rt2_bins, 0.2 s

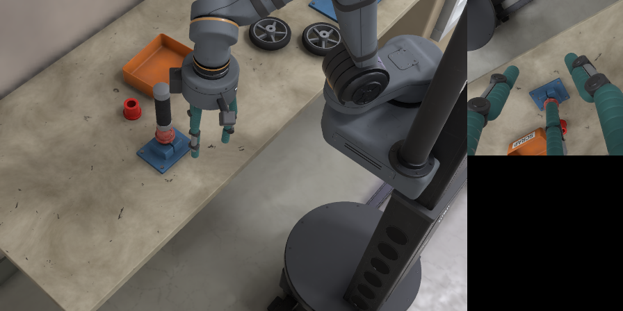R 272 407 1064, 2 5 -100, -25 97 4, 66. Base. Camera -220 959 2064, 35 -46 -82, -76 -65 4

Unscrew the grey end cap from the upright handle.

0 147 122 131 128 132 57 124 128 128 128
